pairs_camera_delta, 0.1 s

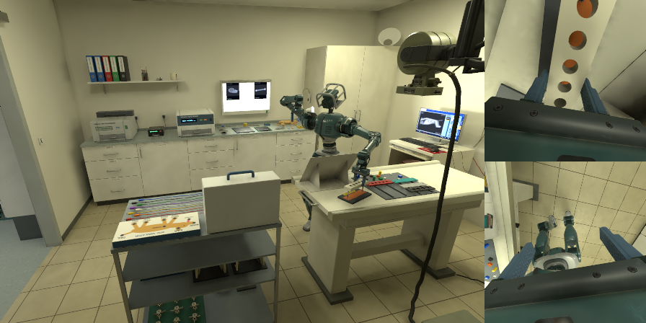R 508 -371 2341, 1 94 34, -62 -26 74, 110. L 841 157 1825, 1 94 33, -57 -27 78, 52. Base. Camera 876, -1 -94 -34

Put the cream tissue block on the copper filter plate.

R: position x=+0 y=+0 z=+0 | L: position x=+0 y=+3 z=+1 rotation rx=-0.1 ry=-0.1 rz=+0.1 grip=-10 | base forward=+0 left=+0 turn_left=+0.0
